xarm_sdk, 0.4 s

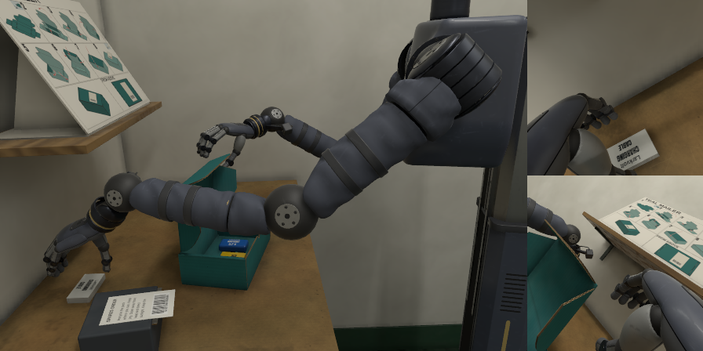R 583 -41 199, 42 52 -74, 43 61 67, 57, tips 15 11 124, 21 83 126, 4 83 125, -13 84 122, -27 86 109. L 759 295 59, 16 -13 -98, -96 -26 -12, 75, tips 15 -1 124, 21 -91 125, 4 -92 125, -13 -93 122, -28 -94 108. Base. Camera 186 918 487, 25 -92 -31, -97 -26 -4
right.set_servo_cartesian([582.6, -40.8, 199.2, 138.1, 1.4, 143.2])
right.set_gripper_position(505)
right.move_thumb(15.2, 10.7, 123.8)
right.move_index(20.9, 82.5, 125.6)
right.move_middle(4.3, 83.0, 125.2)
right.move_ring(-12.8, 83.7, 121.9)
right.move_little(-27.4, 85.5, 109.3)
left.set_servo_cartesian([758.6, 295.0, 59.1, -172.8, -9.4, -76.1])
left.set_gripper_position(664)
left.move_thumb(15.4, -1.4, 124.2)
left.move_index(21.3, -91.0, 125.4)
left.move_middle(4.2, -91.8, 125.1)
left.move_ring(-12.9, -92.5, 122.0)
left.move_little(-27.7, -93.7, 107.6)
base.move(0.0, 0.0, 0.0)

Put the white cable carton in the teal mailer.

right.set_servo_cartesian([582.6, -40.8, 199.3, 138.1, 1.5, 143.2])
right.set_gripper_position(511)
right.move_thumb(15.2, 10.5, 123.8)
right.move_index(20.9, 82.7, 125.7)
right.move_middle(4.4, 83.1, 125.2)
right.move_ring(-12.8, 83.9, 122.0)
right.move_little(-27.3, 85.5, 109.3)
left.set_servo_cartesian([760.3, 294.3, 31.4, -177.9, -8.3, -76.2])
left.set_gripper_position(557)
left.move_thumb(15.4, -8.3, 124.2)
left.move_index(21.3, -86.0, 125.4)
left.move_middle(4.2, -86.8, 125.1)
left.move_ring(-12.9, -88.5, 122.0)
left.move_little(-27.5, -88.4, 109.0)
